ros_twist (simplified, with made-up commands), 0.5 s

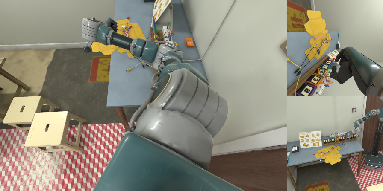R 488 -555 1081, -42 -59 -68, 82 -58 0, 8, tips 18 31 106, 18 63 108, 7 44 74, -10 40 66, -22 39 59. Base. Head -63 62. Camera 83 -63 1564, 21 -42 -88, -89 -46 0

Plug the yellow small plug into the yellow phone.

twist: {linear: {x: -0.017, y: -0.005, z: -0.058}, angular: {x: 0.44, y: -0.29, z: 0.07}}
gripper: {position: 0.008}
thumb: {thumb_x: 0.000, thumb_y: 0.000, thumb_z: 0.000}
index: {index_x: 0.000, index_y: 0.000, index_z: 0.000}
middle: {middle_x: 0.000, middle_y: 0.000, middle_z: 0.000}
ring: {ring_x: 0.000, ring_y: 0.000, ring_z: 0.000}
little: {little_x: 0.000, little_y: 0.000, little_z: 0.000}
cmd_vel: {linear: {x: 0.001, y: 0.000}, angular: {z: 0.000}}
head: {pan: 0.00, tilt: 0.00}
